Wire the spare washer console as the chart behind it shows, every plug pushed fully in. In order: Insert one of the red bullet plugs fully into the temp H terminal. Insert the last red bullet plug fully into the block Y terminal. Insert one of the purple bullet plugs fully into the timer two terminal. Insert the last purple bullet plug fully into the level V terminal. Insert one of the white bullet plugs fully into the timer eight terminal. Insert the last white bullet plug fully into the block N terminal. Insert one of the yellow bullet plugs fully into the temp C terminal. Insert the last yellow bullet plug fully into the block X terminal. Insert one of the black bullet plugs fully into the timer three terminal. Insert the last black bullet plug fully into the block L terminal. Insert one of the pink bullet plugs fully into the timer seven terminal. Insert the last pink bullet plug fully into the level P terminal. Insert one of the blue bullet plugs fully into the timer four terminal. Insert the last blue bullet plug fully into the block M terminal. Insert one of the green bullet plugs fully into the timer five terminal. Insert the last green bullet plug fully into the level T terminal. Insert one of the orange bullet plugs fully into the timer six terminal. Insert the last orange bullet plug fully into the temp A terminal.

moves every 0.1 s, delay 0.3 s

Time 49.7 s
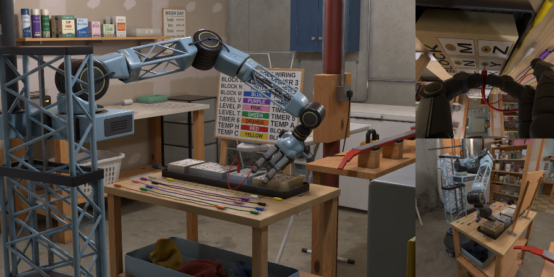C509 R561631837455581538436500423003t500485659i530594677m500512662r470594677e495516829

R500503500
R499504500
R499505500t500514491m500478485r500501500
R499505500t500516490i500501499m500474482
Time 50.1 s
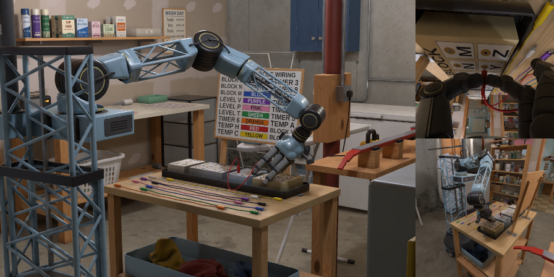C509 R561633837455581538436500423003t500485659i530594677m500512662r470594677e495517828

R500505500t500518488m500471479
R500505500t500520486m500468476
Rt500522484m500466472
R499504500t500524482m500463469
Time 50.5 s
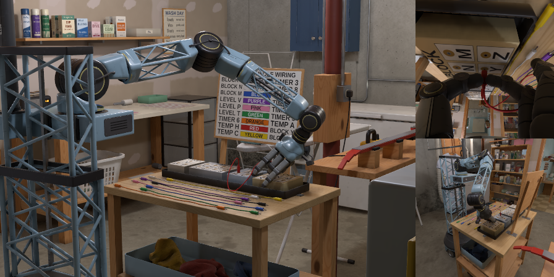C509 R561634837455581538436500423003t500485659i530594677m500512662r470595677e495518828

hold
hold
hold
R499502500t500522484i500503499m500466472r500503498
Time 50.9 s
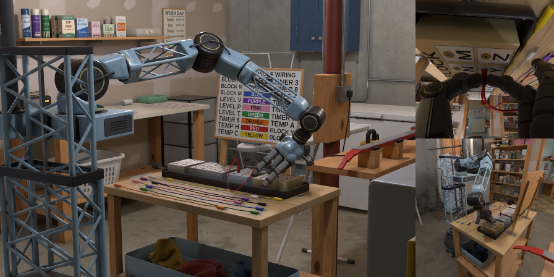C509 R561634836455581538436500423003t500485659i530595676m500512662r470595677e496518828

R499502500499500499500t500512491i500514493m500480485r500514492
R499501500495500494500t500500497i500517491m500498495r500520489
R499499501490500488500t500496499i500520487m500505498r500522487e473487530
R498492502487500485500t500495499i500516489m500506498r500517488
R497485503486500484500i500513489m500507500r500508493
R496482502486500484500t500498500i500508493m500503500r500505496
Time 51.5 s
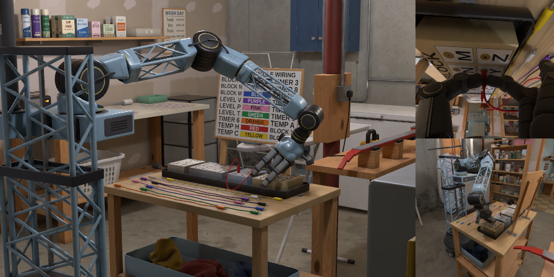C509 R561635836459584535436500424004t500484658i530609669m500512660r470611668e494517830

R495484503487500485500t500503500m500498500r500504496
R495491503491500490500t500506500m500496500
R498497502496500495500m500496500
R500501500t500505500m500496500
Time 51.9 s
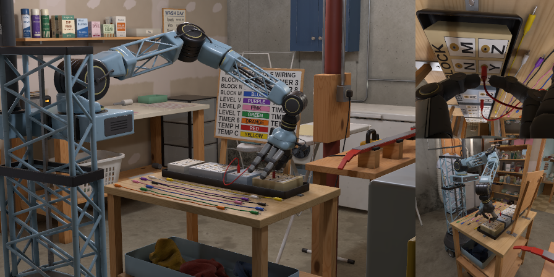C509 R561630837478596519435500424014t500480658i530623658m500518660r470620661e479509844

R500502501m500496500
Rt500503500m500496500
Rt500503500m500496500
R500502500t500504500m500496500
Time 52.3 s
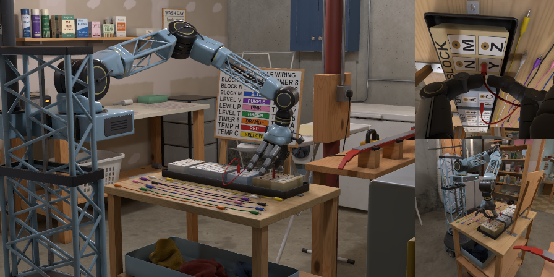C509 R560629837484598514435500424003t500486658i530624657m500513660r470620661e471506850

Rm500495500
R500505499t500499500m500499500
R500507499t500507495i500497503m500486492r500503498
R500509499t500515489i500495505m500475482r500499500
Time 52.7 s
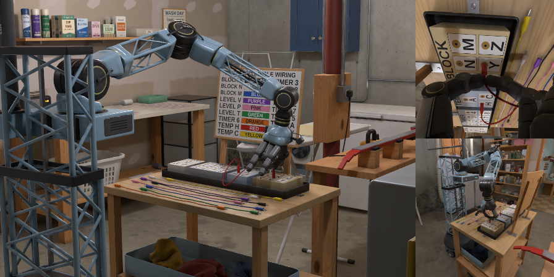C509 R560629837484598513435500424000t500489658i530624657m500511660r470620661e471507851

R500510500t500521485i500493506m500467474r500495504
R500510500t500520486i500492506r500492506
R499511500t500520487i500492506m500468476r500492506
R499513500i500492506m500468477r500492506
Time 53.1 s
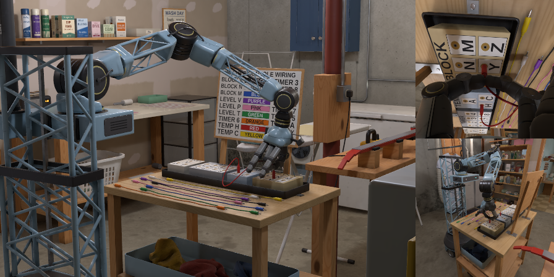C509 R560630837484598514435500424000t500490656i530622660m500509658r470620661e471507850

R499515500t500519488i500492505r500492505
Rt500519489i500492505r500492505
Ri500492505
Ri500492505m500468479r500493504
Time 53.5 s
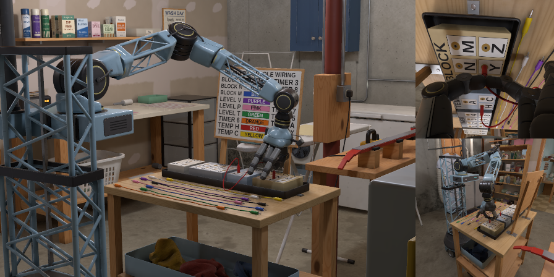C509 R560631837485598514435501424000t500490654i530612667m500509657r470611668e472508850

Ri500492504
Ri500495502
Ri500497501r500497501
Ri500496502
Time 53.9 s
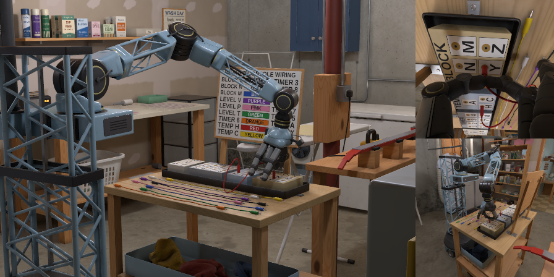C509 R560631837485598514435501424000t500490654i530602673m500509657r470602673e472508850

R499513499r500498501
R499509499r500496501
R499505499t500517491i500501499m500471481r500499500
R499503499t500507496i500513493m500484491r500510494
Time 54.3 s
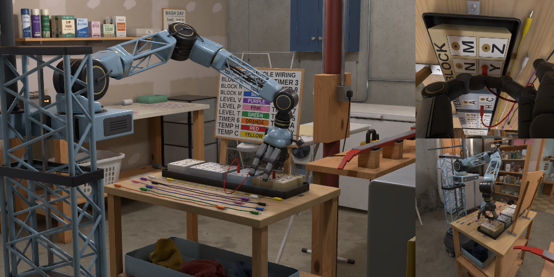C509 R560631837485598514435501424000t500490654i530597675m500509657r470598675e472508850

R499501499t500493501i500520489m500503500r500521488
R499500500t500487503i500522487m500512502r500521487
R501498498t500487503i500516489m500514503r500516489
R505493496t500488503m500512503r500512491
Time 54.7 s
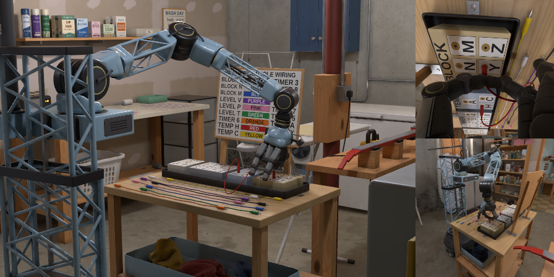C509 R560631837485598513435500424000t500490655i530601673m500509658r470601673e472508850

R509486491t500495501i500505496m500504501
R513479486t500499500i500505496
R507471483499500499500
R493463482496500497500m500499500e481477506
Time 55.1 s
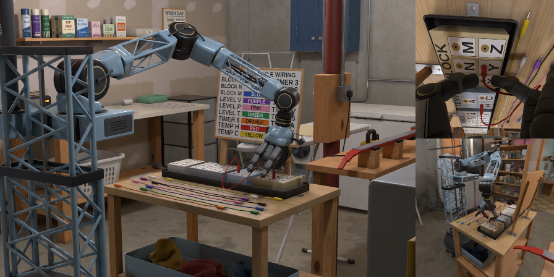C509 R561629836484598513435500424022t500477658i530621661m500522660r470622659e472507850

R474463484493499493500t500501500e461464515
R458474484490499490500e450451514
R450490483488499489500e445451513
R447505482486499489500e441471520
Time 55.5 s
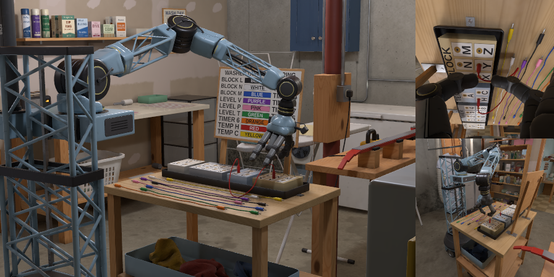C509 R562617829487599511435500424021t500477658i530624657m500521660r470625657e471501848

R448517483486499489500
R451528486486500488500
R459536487486500488500
R468542490486499488500
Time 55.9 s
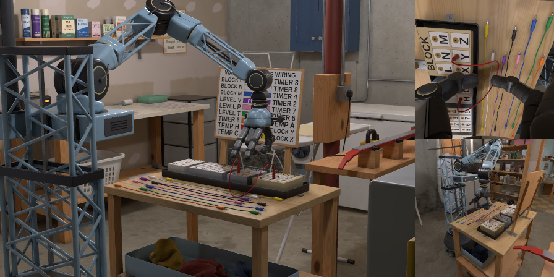C509 R543614822502600495436498423020t500477658i530625657m500521660r470625657e451484854

R477542494486499488500
R484538497486499488500
R489529499487499489500
R493520499490499490500
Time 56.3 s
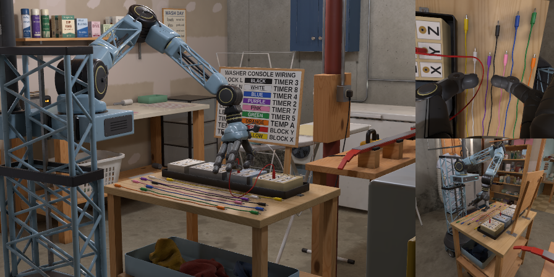C509 R528628817518596478436495423020t500477658i530625657m500521660r470625657e431491866

R496511499493500493500
hold
R500501500499500499500
hold
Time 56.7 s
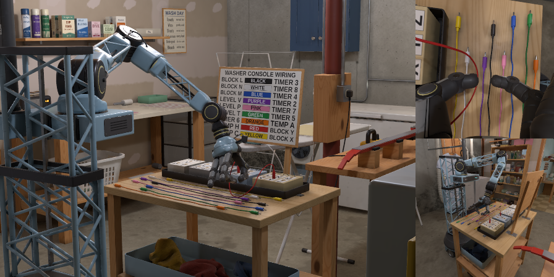C509 R525638816532588464436492424020t500477658i530625657m500521660r470625657e416510876

hold
hold
hold
R501500499
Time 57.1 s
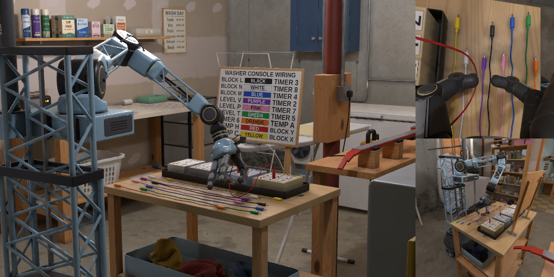C509 R524639816533586462436491424020t500477658i530625657m500521660r470625657e412514877

R501501499
hold
hold
hold
R504504496496499496500
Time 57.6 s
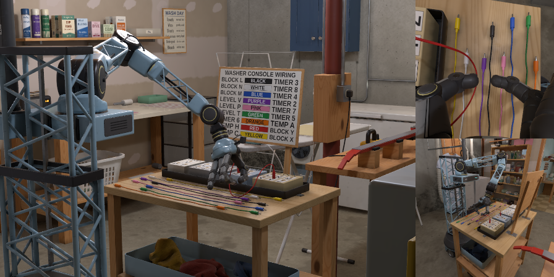C509 R525639816533586462436491424020t500477658i530625657m500521660r470625657e413514877

R507508493493497493500
R508512492489496490500
R508512492488495487500e466557507
R507514493487495486500e462564504
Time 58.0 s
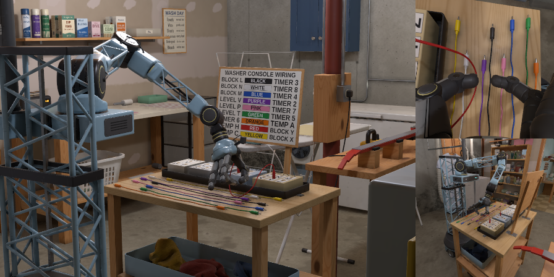C509 R526640815536584460436491424020t500477658i530625657m500521660r470625657e412516878

R507514495487495486500e464562500
R506515496488495488500e465568495
R504516496490496490500e465568491
R502515497494497493500
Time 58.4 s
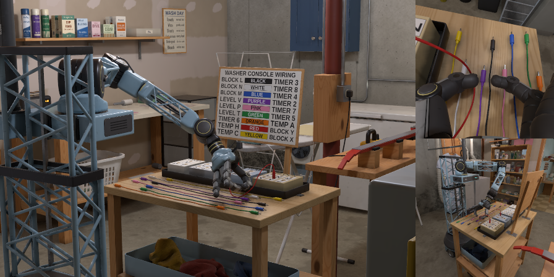C509 R529644812549572451439489422020t500477658i530625657m500521660r470625657e400537880

R501513498m500498500
R501510500t500504501m500495500
R500508501m500495500
Rt500504501m500495500
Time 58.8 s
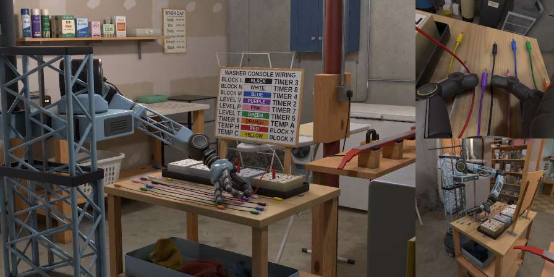C509 R531650810561557445442486420020t500477658i530625657m500521660r470625657e388561878

R499506498t500504500m500495500
Rt500504500m500495500
Rt500504500m500495500
Rt500499500m500495500
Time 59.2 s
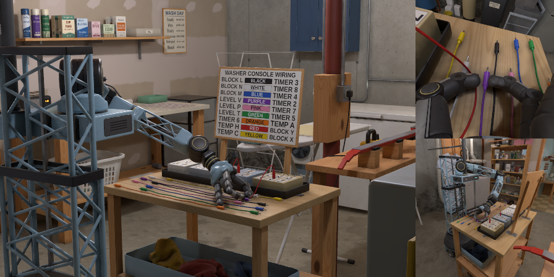C509 R531651811562557446442487420012t500481658i530625657m500516660r470626655e387563877

Rt500499500m500495500
Rm500494500
Rm500494499
Rt500508496i500498502m500488492r500497503
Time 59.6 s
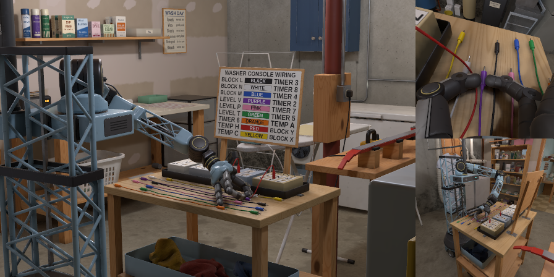C509 R531651811562557446442487419005t500481658i530625657m500510661r470626656e388563877

Rt500517491i500494505m500476481r500494506
Rt500525485i500493506m500466470r500493506
Ri500493506r500492507
Ri500492506
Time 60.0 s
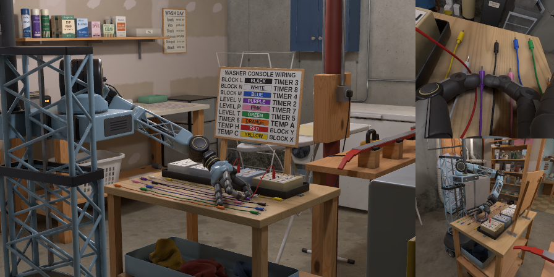C509 R531651811562557445442486420004t500481658i530624658m500508661r470625656e388563877

Rt500525484i500492506
Ri500492506m500465469r500491507
Ri500492505r500491508
R500506498
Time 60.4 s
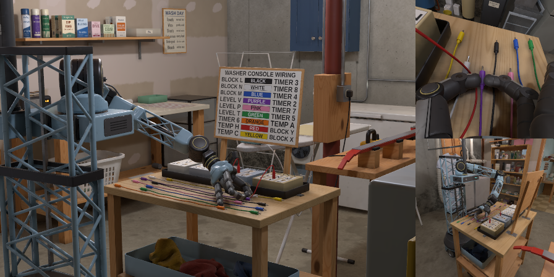C509 R531651811562557445442486420003t500481658i530615665m500508662r470624657e388563877

Ri500497502m500464469
R500504498i500496502
R500501498
R500496498t500525483i500497501r500491507
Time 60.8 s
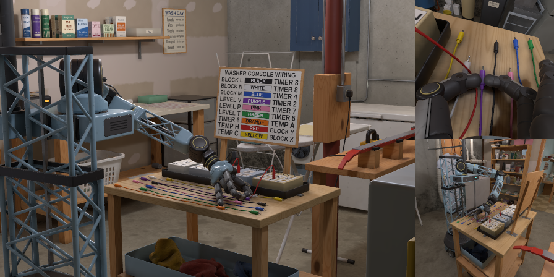C509 R531651811561557445442486420003t500482658i530606671m500509662r470623658e388563877

R500489499i500497502m500463468r500491507
R499480501t500525483i500496502r500492506
R498474502i500495502r500492506
R498474501t500522486m500466473r500492505
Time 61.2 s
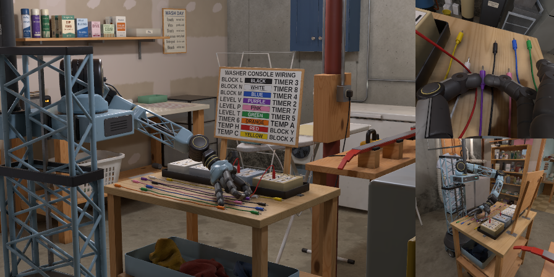C509 R531650810561557445442485420003t500482659i530602673m500509663r470618663e388563877

R499480501t500518488i500494503m500470477r500492505
R500489500t500515491i500492503m500475482r500492505
Rt500513492i500494503m500478484r500492505
R500500500i500498500
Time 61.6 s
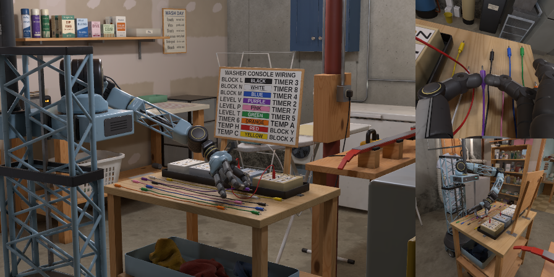C509 R530642811562557446442486420003t500483659i530597675m500509663r470610669e386556879

Ri500501499r500498501
hold
R499496503i500503499r500502498
R499490505r500501499
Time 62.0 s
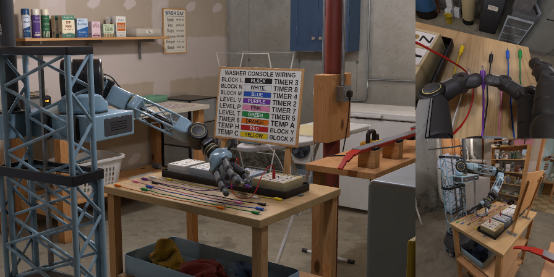C509 R530639811562557445442486420003t500483659i530591678m500509663r470600675e386554879

R497481510502501503500r500499500e498481502
R497473514505502506500r500496501e506460504
R496464519508503511500m500477484e512444505
R495457522511504514500r500496502e512444502
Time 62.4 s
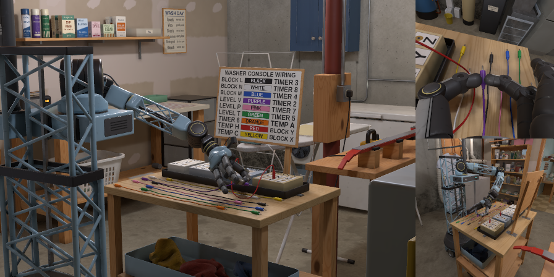C509 R530637812561557445442486420003t500483659i530594677m500509663r470601674e385553879

R494456526512504516500t500516490m500474481e514443499
R493458530513504516500t500518488m500471477e518439496
R493464535513504517500t500520487m500468474e522437493
R491470540513504517500t500522484m500465470r500499500e523443491
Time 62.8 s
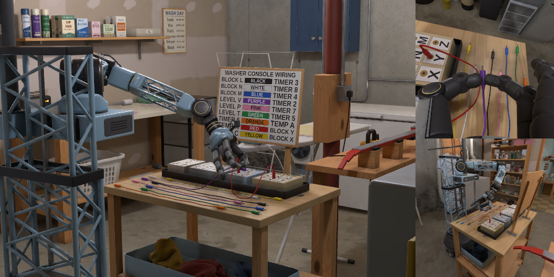C509 R527622821550572451441487421003t500483659i530594677m500509663r470596675e387535880

R489479544512504517500t500524483m500462467e524453490
R489487547512504517500t500524482m500462466e526460490
R489494549513504517500e529468490
R489498550513503517500e531472490
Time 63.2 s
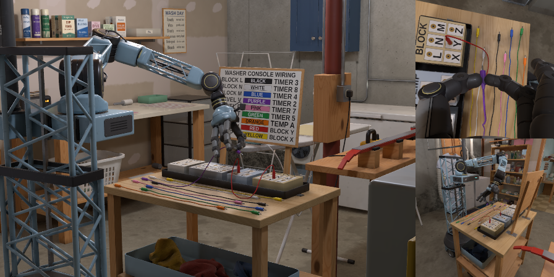C509 R524609835530588463439487421003t500483659i530594677m500509663r470595676e394511878

R488501550513503517500e533477490
R487501550513504517500e534481490
R488501549514504518500e535485490
R488501549514504517500
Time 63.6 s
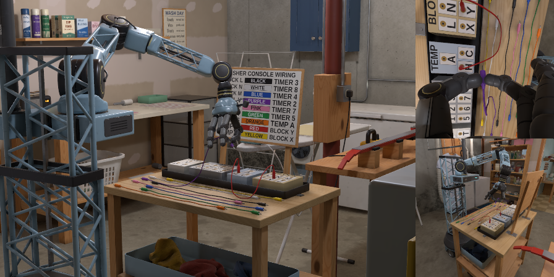C509 R519606853510596476438487422003t500483659i530594677m500509664r470594676e404498874

R488502549514504517500
R486503550513504517500
R488507549514504517500
R489515547514504517500
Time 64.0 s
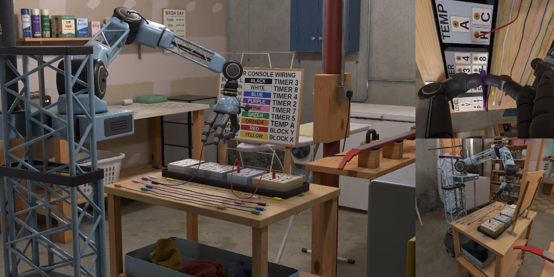C509 R513606875485599495437486423003t500483659i530594677m500509664r470594676e417492870

R491527539514504518500
R493537530514504518500
R496541518512504515500
R498537508510503512500
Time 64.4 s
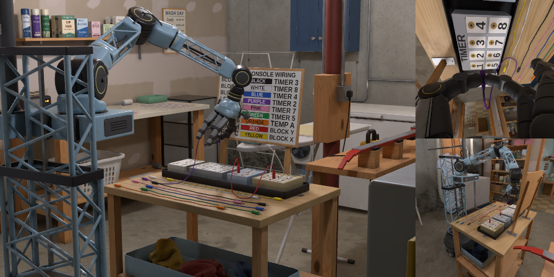C509 R508610895464592513437486424003t500483659i530594677m500509664r470594676e430493867

R498528503507502508500
R499519501
R499510501
Rt500521485i500498501m500466472r500497501
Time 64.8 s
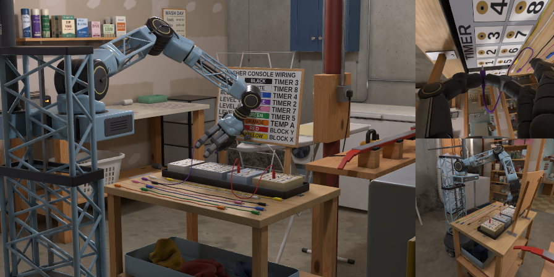C509 R507622901449582526436484424003t500483659i530594677m500509664r470594676e446503865

Rt500518488i500493502m500470477r500493503
Rt500515491m500475482r500492503
R500501500t500513492i500497501m500478485r500497501
Ri500503499r500502499
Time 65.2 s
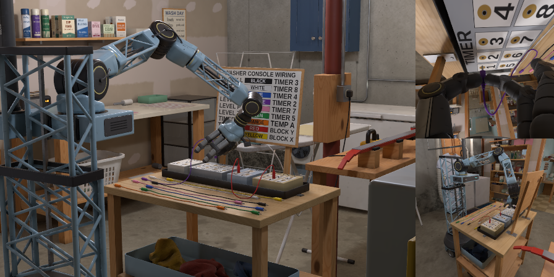C509 R506627902446579529436485424003t500483659i530593677m500509664r470593677e450506864

Ri500505499r500505498
R500500500
hold
Ri500501499r500503499
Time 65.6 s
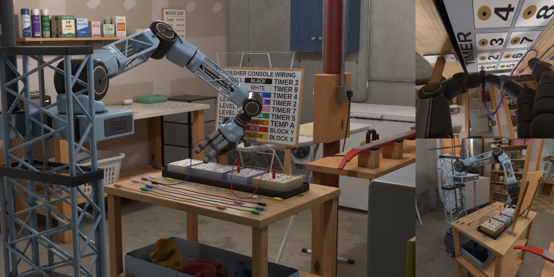C509 R506627902447579529436485424003t500483659i530590678m500509664r470589678e450507864

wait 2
R499505499500500501500e499507502
R498510498499500501500e499510503
R498511498
R499506500
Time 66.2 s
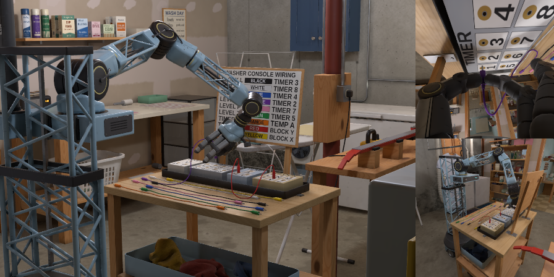C509 R506627902447579529436485425003t500483659i530594676m500509664r470594676e450507864

R500504500
R500504500
R500504500
R500504499t500514491i500501500m500476483
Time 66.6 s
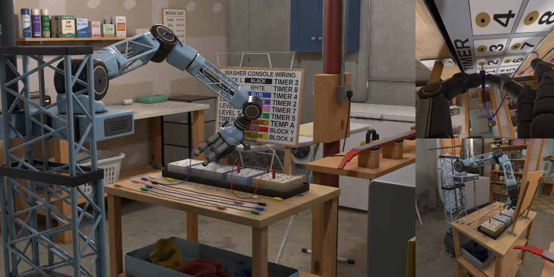C509 R506631901446579528436484425003t500483659i530594676m500509664r470594676e450510865

R500506499t500517489m500473480
R500507499499500501500t500519488m500470477
R499508500498500501500t500521486m500467473
R500507500498500501500t500523484m500464470
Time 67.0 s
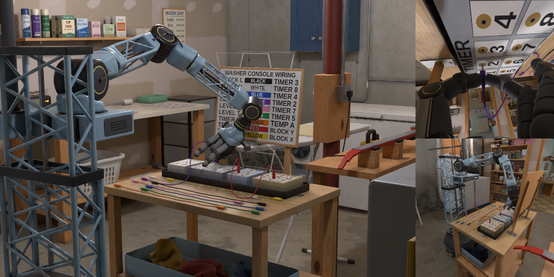C509 R506631901446579529436484425003t500483659i530594676m500510663r470594676e450510865

R499506500t500524482m500462466
R500507500499500501500
R499507500
Rt500524483
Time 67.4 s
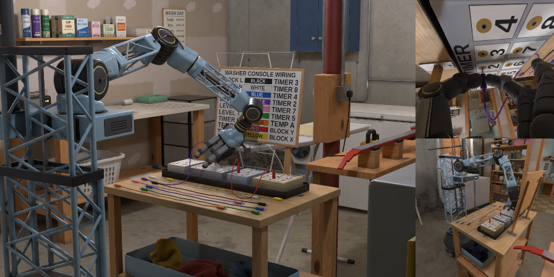C509 R506633901445579527437482425003t500483659i530595676m500510663r470594676e451512865

hold
hold
hold
R499503500
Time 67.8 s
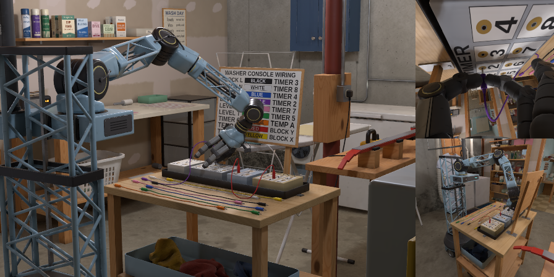C509 R506633901444578527437481425003t500484659i530595676m500510663r470594676e452513865

R499500500
R499499500
R499498500
R501498499t500523484i500499500m500463468
R502499499t500520487i500496502m500467473r500496501
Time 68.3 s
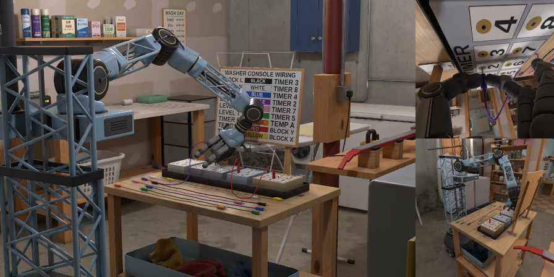C509 R506633901444578527437481425003t500484659i530595676m500510664r470594676e451513865

R502501499t500517489i500493503m500471478r500493503
Rt500513492m500476483
R500502500i500498500m500478484r500499501
R500503500i500503499r500503499
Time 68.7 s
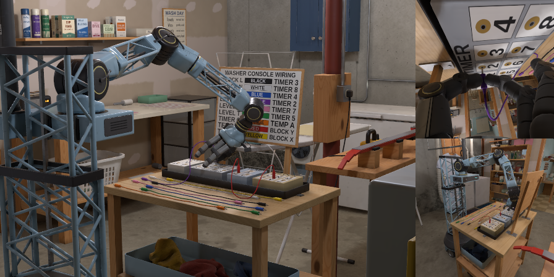C509 R506633901444579527437481425003t500484659i530593677m500510664r470592677e451512865

R500504499
Ri500504498r500504498
R500502500t500515491i500503499m500474481r500503498
Rt500517489i500502499m500471477r500503499
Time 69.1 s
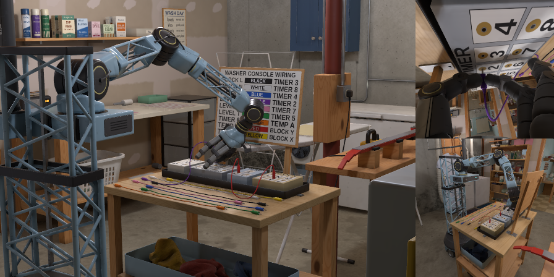C509 R506634901444579527437481425003t500484659i530590678m500510664r470590678e452513864

Rt500519487m500468474
Rt500521486m500465471
Rt500523484m500463467
R500502500t500524483m500462465
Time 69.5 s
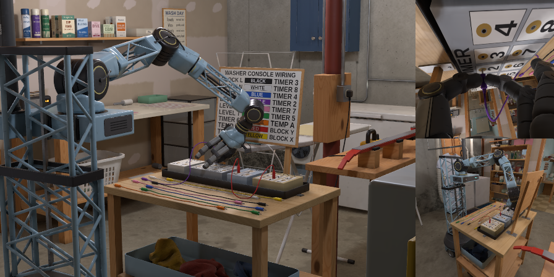C509 R506634901444579527437481425003t500484659i530594677m500510664r470593677e452513864

R499504500
R499505499
R499506499
R499507499
hold
R499505499
hold
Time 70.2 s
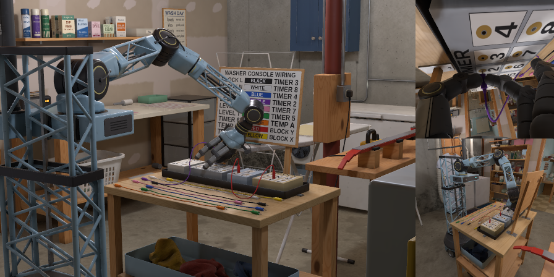C509 R506635901444579527437481425003t500484659i530594677m500510664r470595677e452514865

hold
R499504500t500518488m500468475
R499503500499500499500t500507496m500488493
R499501500498499493500t500499500m500500501
R499500500497499488500m500501500
